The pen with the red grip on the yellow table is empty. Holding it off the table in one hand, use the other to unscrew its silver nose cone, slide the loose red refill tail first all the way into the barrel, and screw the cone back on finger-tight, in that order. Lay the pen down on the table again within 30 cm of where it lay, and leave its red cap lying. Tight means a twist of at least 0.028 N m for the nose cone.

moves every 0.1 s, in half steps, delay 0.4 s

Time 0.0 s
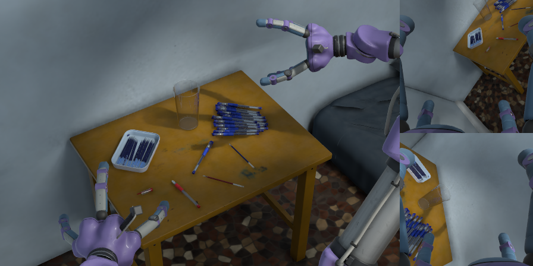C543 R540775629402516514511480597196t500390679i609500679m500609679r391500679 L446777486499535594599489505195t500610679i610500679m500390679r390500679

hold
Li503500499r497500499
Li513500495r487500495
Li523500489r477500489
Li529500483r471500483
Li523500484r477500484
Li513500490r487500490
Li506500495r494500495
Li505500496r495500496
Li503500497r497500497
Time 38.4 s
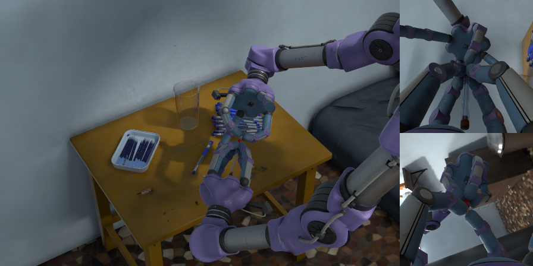C543 R519798567473522406586550487002t500489662i644500659m500510662r356500659 L516801558528476593566575500003t500511678i510500679m500488678r488500678

Ri492500505r508500505
Rt500504497i492500505m500494496r508500505
Rt500507495i494500504m500490493r506500504
Rt500509493i493500504m500487490r507500504
Ri492500504r508500504 Li459502465m500538469
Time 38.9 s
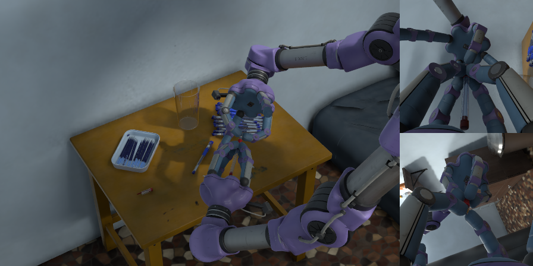C543 R519798567473522406586550487002t500489662i633500668m500510662r367500668 L516801558528476593566575500003t500511678i510500679m500488678r488500678

Ri493500503r507500503
Ri495500503r505500503
Ri497500502r503500502
Rt500510492i499500501m500484488r501500501
Rt500516486i501500499m500476478r499500499
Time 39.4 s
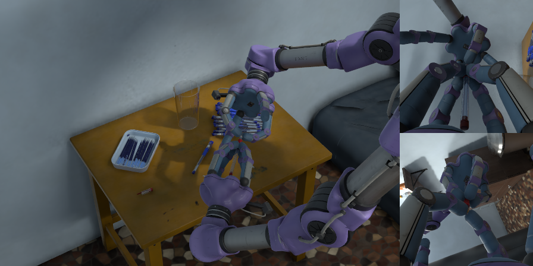C543 R519798567473522406586550487002t500489662i622500674m500510662r378500674 L516801558528476593566575500003t500511678i510500679m500488677r488500678

Rt500518484i500500499m500473475r500500499
Ri499500500r501500500
R500500500502498504500
R499500498506496519500m500473474
R499500498510492535500
R500500500514488550500
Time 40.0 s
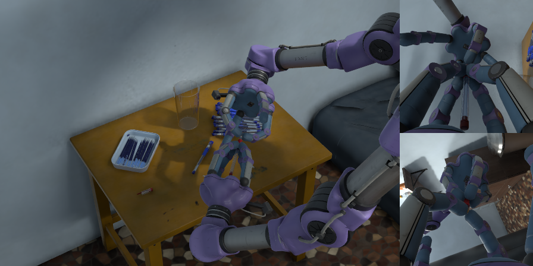C543 R519798567473522406586550487002t500489663i617500676m500510663r383500676 L516801558528476593566575500003t500511678i510500679m500488677r488500678

R498500501516486558500
R499500498518486561500
R499500498518486561500
R500500500518486561500
R500500500519486563500
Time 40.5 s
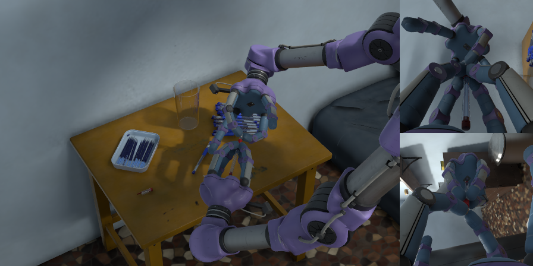C543 R519798567474522406568573498001t500489663i616500677m498510663r384500676 L516800558528476593566575500003t500511678i510500679m500488677r488500678

R502500499520484569500
R499500498520482569500
R499500498513488545500
R499500498505496518500
hold
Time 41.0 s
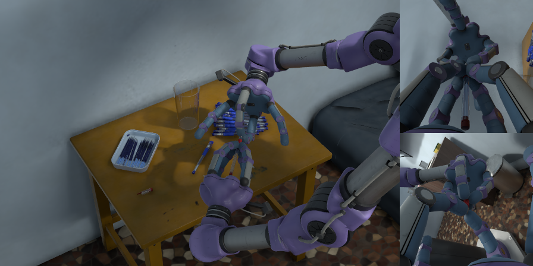C543 R519798567473522406515597519001t500489663i616500677m499510663r384500676 L516800558528476593566575500003t500511678i510501679m500488677r488500678

R500500500i499500501m503473474r501500501
R500500500501500502500t499517485m503475477
R500500500507496521500t499514488i498500501m503479482r502500501
R499500498512490543500t500511491m504483487
R499500498519484567500t500509492i499500500m504486489r501500500
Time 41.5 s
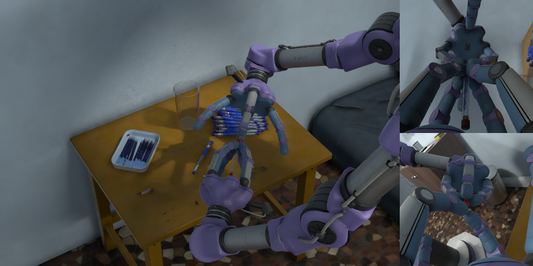C543 R519798567474522406487596526001t500489663i616500677m499510663r384500677 L516801558528476593566575500003t500511678i510501679m500488677r488500678

R500500500523480583500t500507494m504489491
R500500500527478590500i501500500m502490492r499500500
R500500500528478592500t500506495m502491493
R499500498526478593500i501500500m502491494r499500500
R499500498526478593500t500505496m502492494
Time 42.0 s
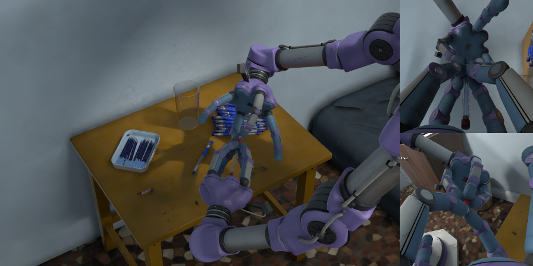C543 R519798567473522406450580533001t500489663i614500678m500510663r386500678 L516801558528476593566575500003t500511678i510501679m500488677r488500678

R499500498527478590500
R502500499527478590500
R500500500528478592500m501493495
R500500500528478592500
R499500498526478593500
